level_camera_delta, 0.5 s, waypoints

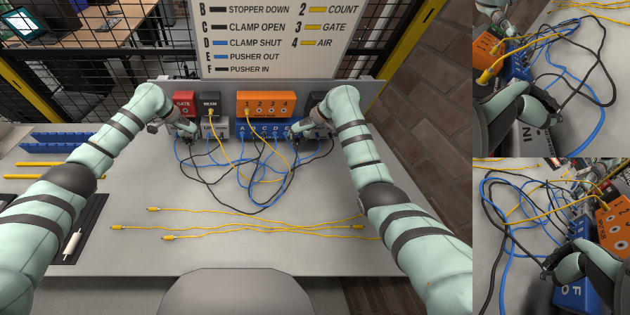R 229 481 448, 15 99 2, -96 15 22, 6, tips 13 29 105, 20 46 106, 5 49 105. L -175 481 450, -16 99 2, -98 -16 -13, 6, tips 13 -28 105, 19 -46 105, 5 -47 106. Base. Head 0 45. Camera 551, 0 79 62, 100 0 0

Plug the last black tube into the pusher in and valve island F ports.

R500499499501500500494t502520492i498490496m499490495 L499500498500500500494t502480492i498509496m499511495 B500500500
